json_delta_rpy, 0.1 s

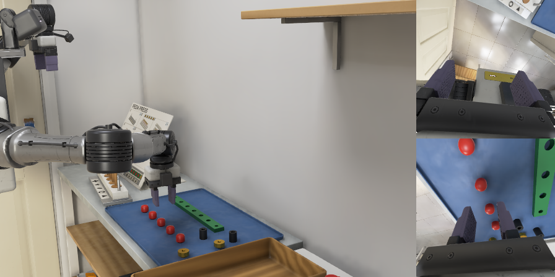R 435 -383 94, 0 1 -100, 96 -27 0, 38. L 309 140 468, 0 0 -100, 0 -100 0, 94. Base. Camera -292 -1592 596, 58 78 -22, 80 -60 -3

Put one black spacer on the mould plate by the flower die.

{"right": {"position": {"x": 6.5, "y": -22.5, "z": -3.7}}}
